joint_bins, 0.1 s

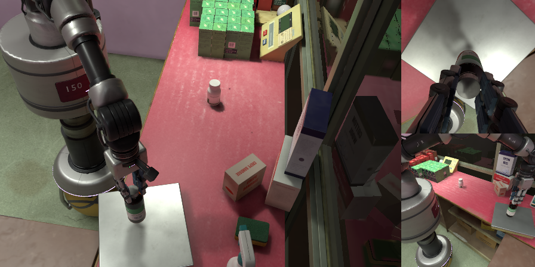R joints 6 61 57 0 62 -6, 657 -68 219, -1 0 -100, 0 -100 0, 28. Torso joints 177. Camera 1164 -260 1031, -52 41 -75, 59 81 4

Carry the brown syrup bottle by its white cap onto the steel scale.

129 132 123 128 129 127 40 128
